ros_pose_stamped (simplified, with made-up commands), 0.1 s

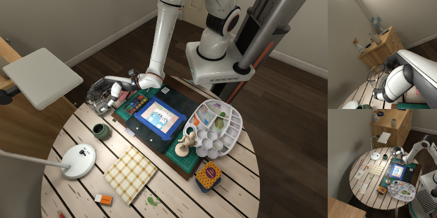R 679 286 80, 71 61 -35, 65 -76 0, 73, tips 22 20 177, 30 113 178, 5 114 178, -18 113 173, -39 111 155. Camera 402 651 596, -5 -50 -86, -99 10 0
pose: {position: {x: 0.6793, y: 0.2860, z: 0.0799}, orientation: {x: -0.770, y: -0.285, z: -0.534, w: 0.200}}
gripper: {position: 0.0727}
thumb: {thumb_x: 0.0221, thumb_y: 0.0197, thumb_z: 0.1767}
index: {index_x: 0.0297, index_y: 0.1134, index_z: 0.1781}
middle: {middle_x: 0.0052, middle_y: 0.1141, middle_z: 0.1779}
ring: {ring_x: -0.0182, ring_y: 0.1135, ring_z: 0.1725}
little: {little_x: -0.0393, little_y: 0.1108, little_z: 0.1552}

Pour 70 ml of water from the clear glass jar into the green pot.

pose: {position: {x: 0.6795, y: 0.2888, z: 0.0997}, orientation: {x: -0.769, y: -0.285, z: -0.535, w: 0.200}}
gripper: {position: 0.0583}
thumb: {thumb_x: 0.0236, thumb_y: 0.0587, thumb_z: 0.1686}
index: {index_x: 0.0288, index_y: 0.0919, index_z: 0.1752}
middle: {middle_x: 0.0057, middle_y: 0.1018, middle_z: 0.1758}
ring: {ring_x: -0.0178, ring_y: 0.1089, ring_z: 0.1719}
little: {little_x: -0.0393, little_y: 0.1106, little_z: 0.1552}
